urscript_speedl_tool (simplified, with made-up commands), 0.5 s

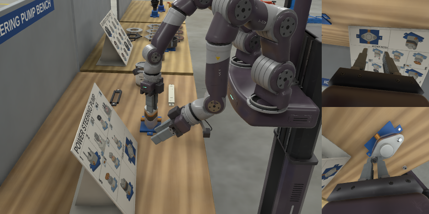R -22 621 1180, 0 100 0, 53 0 85, 17. L 4 581 913, -75 65 15, -20 0 -98, 45. Base. Camera 729, 1 46 89, 100 -2 0

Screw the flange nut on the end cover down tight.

right: speedl(in_tool([0.005, -0.010, 0.001, 0.01, 0.00, 1.81]), a=5)
right: rq_move(254)
left: speedl(in_tool([0.000, 0.000, 0.000, 0.00, 0.00, 0.00]), a=5)
left: rq_move(132)
set_base([0.000, 0.000, 0.000])
